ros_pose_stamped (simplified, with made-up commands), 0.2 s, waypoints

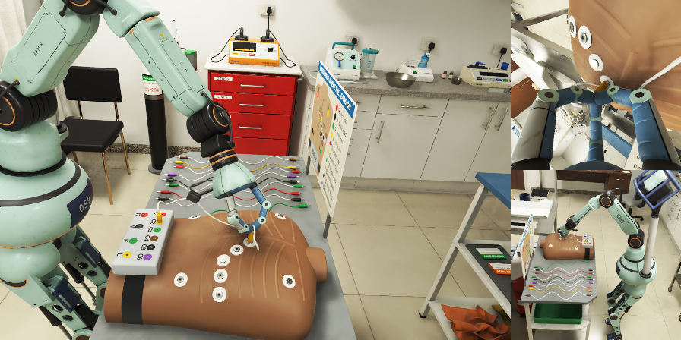R 570 -269 154, 42 -53 -74, 45 83 -34, 0, tips 0 -10 133, 7 3 131, -6 3 133. Base. Camera 538 -828 631, 5 86 -50, 100 -2 6
pose: {position: {x: 0.5704, y: -0.2691, z: 0.1540}, orientation: {x: 0.173, y: 0.916, z: -0.239, w: 0.272}}
gripper: {position: 0.0002}
thumb: {thumb_x: 0.0000, thumb_y: -0.0104, thumb_z: 0.1328}
index: {index_x: 0.0069, index_y: 0.0028, index_z: 0.1313}
middle: {middle_x: -0.0055, middle_y: 0.0031, middle_z: 0.1330}
base: {forward: 0.0000, left: 0.0000, turn_left: 0.000}

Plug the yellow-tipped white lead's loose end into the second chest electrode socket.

pose: {position: {x: 0.5705, y: -0.2703, z: 0.1469}, orientation: {x: 0.173, y: 0.917, z: -0.238, w: 0.270}}
gripper: {position: 0.0000}
thumb: {thumb_x: 0.0000, thumb_y: -0.0012, thumb_z: 0.1268}
index: {index_x: -0.0023, index_y: -0.0010, index_z: 0.1244}
middle: {middle_x: 0.0062, middle_y: -0.0037, middle_z: 0.1230}
base: {forward: -0.0001, left: 0.0002, turn_left: 0.000}
